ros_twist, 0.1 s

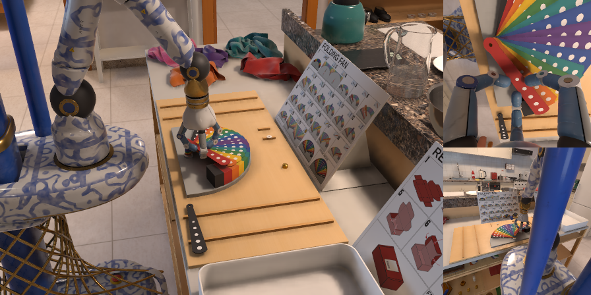R 376 -57 872, 4 3 -100, 85 -52 2, 26, tips 0 -21 132, 20 11 133, -17 9 132. Base. Camera 216 -1170 1573, 16 84 -52, 98 -20 -2

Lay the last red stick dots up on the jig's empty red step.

twist: {linear: {x: -0.003, y: 0.006, z: -0.015}, angular: {x: 0.00, y: 0.00, z: 0.00}}
gripper: {position: 0.011}
thumb: {thumb_x: 0.000, thumb_y: 0.000, thumb_z: 0.000}
index: {index_x: 0.000, index_y: 0.000, index_z: 0.000}
middle: {middle_x: 0.000, middle_y: 0.000, middle_z: 0.000}
cmd_vel: {linear: {x: 0.000, y: 0.000}, angular: {z: 0.00}}
